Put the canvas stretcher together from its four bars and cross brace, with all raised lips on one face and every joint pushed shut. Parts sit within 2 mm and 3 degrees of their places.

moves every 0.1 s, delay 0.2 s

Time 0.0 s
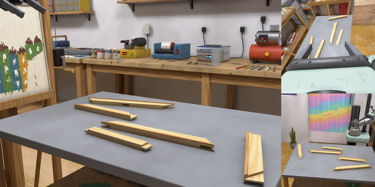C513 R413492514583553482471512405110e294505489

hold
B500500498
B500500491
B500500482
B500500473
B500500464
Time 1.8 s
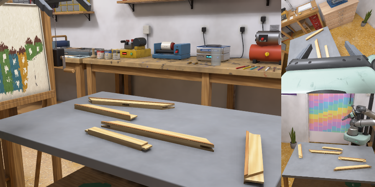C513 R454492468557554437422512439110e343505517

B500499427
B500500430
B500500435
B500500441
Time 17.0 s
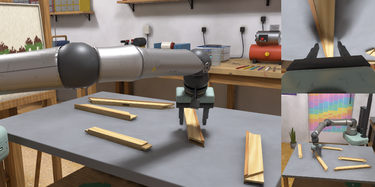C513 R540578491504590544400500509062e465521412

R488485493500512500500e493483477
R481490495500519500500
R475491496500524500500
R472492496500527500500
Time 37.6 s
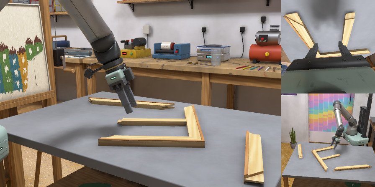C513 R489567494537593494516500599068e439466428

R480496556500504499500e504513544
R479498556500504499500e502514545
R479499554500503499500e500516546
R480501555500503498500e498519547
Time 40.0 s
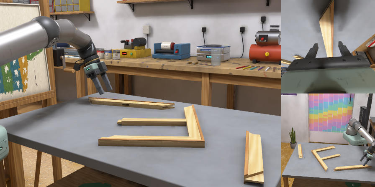C513 R466575579540590485535500594068e425508500

R519520493
R510516496
R504510498
R503504499
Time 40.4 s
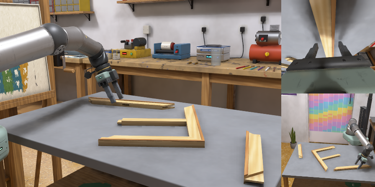C513 R475583576540590485535500594068e429513498

hold
R500501500
R500500500500500500460
R500500500500500500460
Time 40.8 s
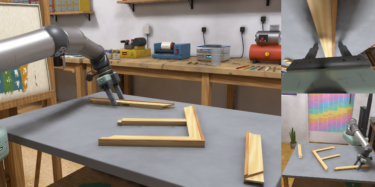C513 R476585575540590485535500594068e430514498

R500500500500500500460
R500500500500500500461
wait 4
R500497500
R500493500
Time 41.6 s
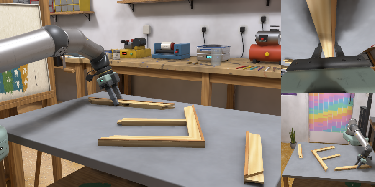C513 R476585575540590485535500594040e430514498

R500484500
R500477499
R499477497500498499500
R499481494500495499500
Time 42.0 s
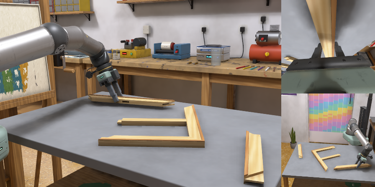C513 R476578575540590485535500594040e429510498

R498486485500489500500e516472474
R497491476500483500500
R496492468500478500500
R494493464500474501500
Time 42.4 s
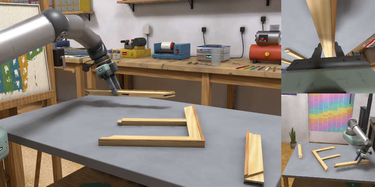C513 R475572569543590492519500598040e435498487

R493495462499473501500e516466447
R493496462499474500500e513472448
R493497463500474500500
R493498463500473501500
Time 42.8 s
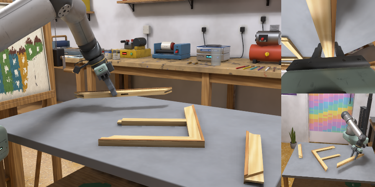C513 R472570552543590510478500598040e442482463

R493500463499473501500
R493501463500473500500
R492502463500473500500e504493449
R492504462500474500500e505499449
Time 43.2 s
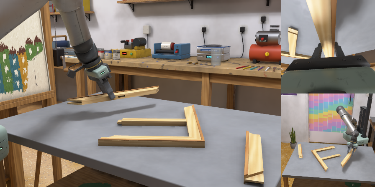C513 R469570536535590526440500580040e444473441

R493506462500474500500
R493506462500473501500
R492508462500473501500
R492509462500474500500e507522447
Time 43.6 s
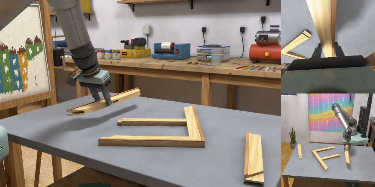C513 R465572519521590538412500548040e446474418

R493508466500477500500e507526452
R495507473500481500500e505525461
R496506483500488500500
R498503491500494500500
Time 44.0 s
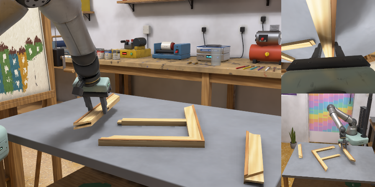C513 R462575504506590543401500514040e448484397

hold
hold
R500500500
hold
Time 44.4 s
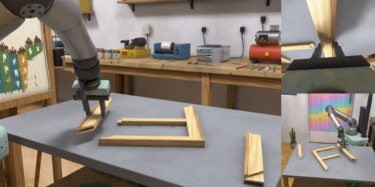C513 R461576501504590543400500509040e448486394

hold
R501502501
R502505501
R504511501
R506515501
R506516502
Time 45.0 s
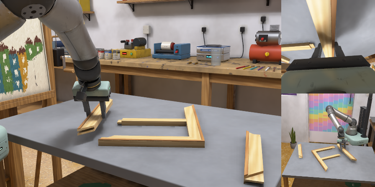C513 R462578502504590543400500509040e449487395

R505513501
R504508500
R504503501
R506500500
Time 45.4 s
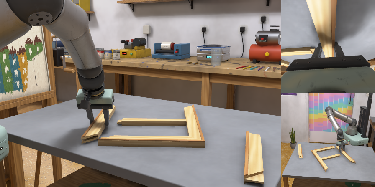C513 R464584502504590543400500509040e452490397

R508500499
R510500498e503509495
R511500498
R511500497
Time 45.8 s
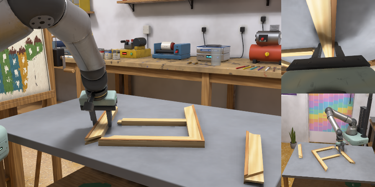C513 R467585502504590543400500509040e453492396

R511500496
R511500496
R511500498
R510500499
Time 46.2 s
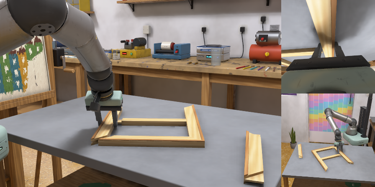C513 R472585501504590543400500509040e453494394

R509500500
R506501500
R504501500
hold
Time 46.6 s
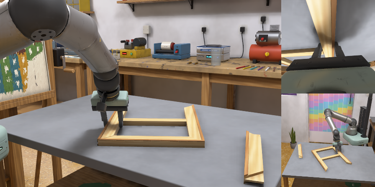C513 R476585500504590543400500509040e454496394

hold
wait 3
R501500501500501500500
hold
hold
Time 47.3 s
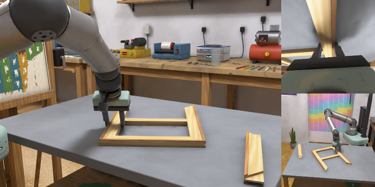C513 R477585500504590543400500509040e454496394

R501500500
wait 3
R500501500500500500522
hold
hold
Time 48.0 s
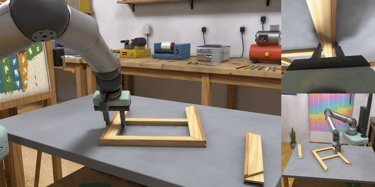C513 R477585500504590543400500510040e454496394

hold
R500498499
R500495498
R499489495
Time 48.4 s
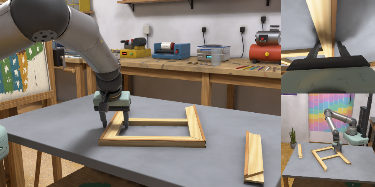C513 R477585500504590543400500510062e454496394

R499481491
R500477488e490494484
R503478486
R511481481501501501506
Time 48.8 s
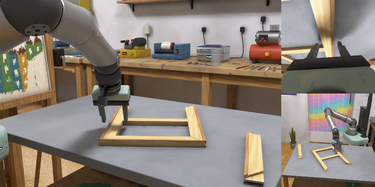C513 R477577497505590543400501510062e450493390

R522485474502502500500
R532488466502503500500
R539490461502503500500e491517471
R542490458503503499500e492522472
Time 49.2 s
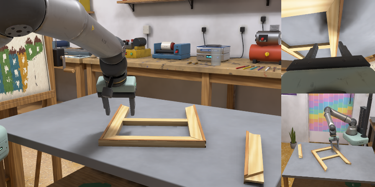C513 R486570485506589545401500513068e446494379

R543492456503504500500
R543494457503504500500
R543496457503503499500
R543497456503503499500e498520488
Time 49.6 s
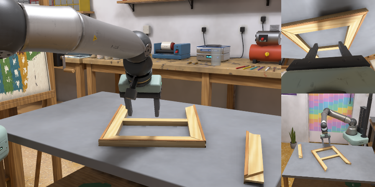C513 R505566466508587549402499518068e443503369

R542498457502504499500e500519492
R542501457502504499500e503519496
R543502457503504499500e506519500
R543504457503504499500e507519503
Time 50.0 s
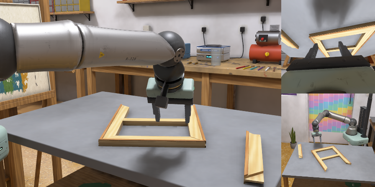C513 R524565447512585552403500522068e443512365

R542505458502504499500e511520508
R543507457502504499500
R544510457502504499500
R540510461502504499500
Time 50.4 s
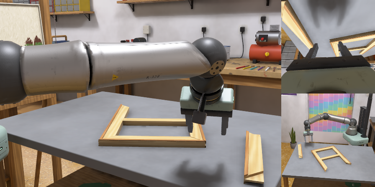C513 R543567427515582555404499528068e448521369

R534509467502503498500
R527508474501502498500
R517505485500502499500
R508502494
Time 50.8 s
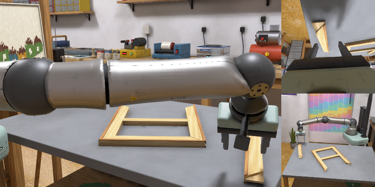C513 R558572412519580557405500532068e457527383

R503500498
R502500500
R501500501500500500500
hold
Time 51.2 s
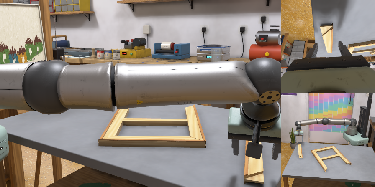C513 R561572410520580557406500533068e459528387

hold
R500501501
R501503502
R502508505
R503513509
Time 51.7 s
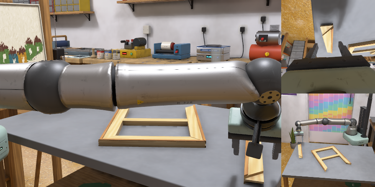C513 R561573410520580557406500533068e459529388

R504517511
R505518513
R505517513
R504514510
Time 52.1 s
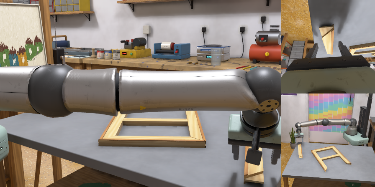C513 R562579414520580557406500533068e461532391

R502510506
R501505504
hold
hold
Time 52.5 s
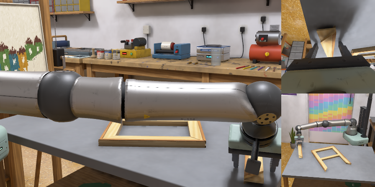C513 R563584418520580557405500533068e462534394

R500499499500500500460
R500499499500500500460
R500500500500500500460
R500500500500500500490
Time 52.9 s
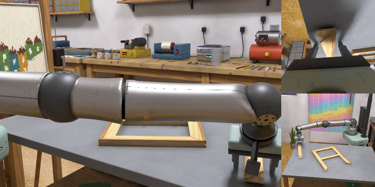C513 R564584418520580557406500533041e462534394

R500500500500500500490
R500500500500500500490
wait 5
R500497500
R500493500
R500484500
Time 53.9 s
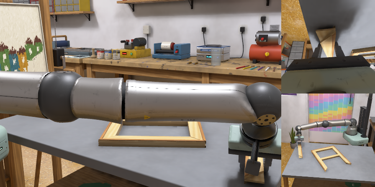C513 R564584418520580557406500533040e462534394

R500477501
R498477504500501500500
R496481510500503500500
R492487520501505500500e485492468
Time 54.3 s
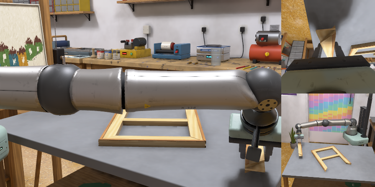C513 R563575419520580556406500533040e461529393

R488491530501507500500
R483493539501510500500
R479493547501512500500
R477493552501512500500e490474489
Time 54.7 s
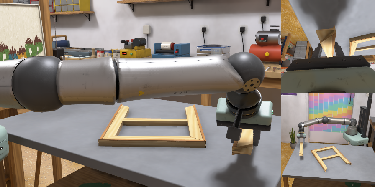C513 R558571432527580554410500545040e455524379

R477494554500512500500e494471500
R477494554500513500500e497467509
R477495553501513500500
R477496553501513500500
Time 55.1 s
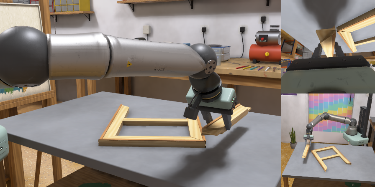C513 R548568455537580547421501562040e451510378

R477497552500513500500
R477497552500513501500e500458545
R477498552501513501500e500464550
R477500553501513500500e498468555
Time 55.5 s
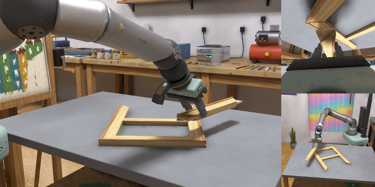C513 R538567479546580539435500576040e451491395

R476500552500513500500e497475556
R476500552500514500500e497483555
R477501552500514500500e498491553
R477502553500513500500e498498552
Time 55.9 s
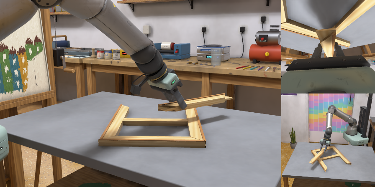C513 R527567502553580529452500588040e450479419

R477503552500513500500e498504551
R477504552501513499500e498508550
R477505552501513499500e498513551
R476506552500513500500
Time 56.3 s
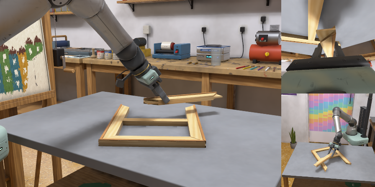C513 R517569525557580517472500596040e449481442

R476507552500513500500
R476508552500513499500
R476508551500513499500
R477508548500512500500e485532551
